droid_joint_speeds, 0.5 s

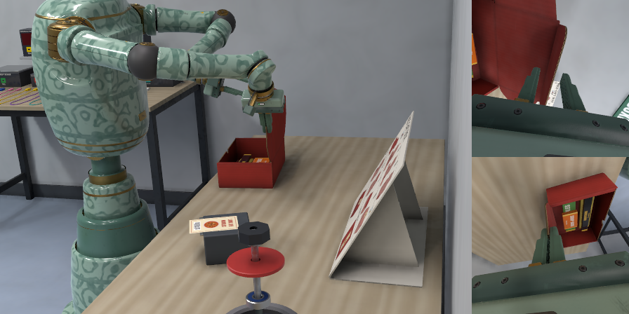R joints 88 32 -93 64 133 -81 -39, 584 -161 201, -1 43 -90, -100 1 2, 2. L joints 92 18 -115 125 52 -129 72, 481 49 273, 95 -1 -32, 32 1 95, 34. Torso joints 375. Base. Camera 906 -1857 686, -23 92 -31, 97 22 -7

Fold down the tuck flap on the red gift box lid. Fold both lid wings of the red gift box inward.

[0.00, 0.00, 0.00, 0.00, 0.00, 0.00, 0.00, 1.00, 0.46, 0.80, 0.37, -0.34, 0.94, 1.87, -1.91, 0.69, 0.000, 0.000, 0.000, 0.000]
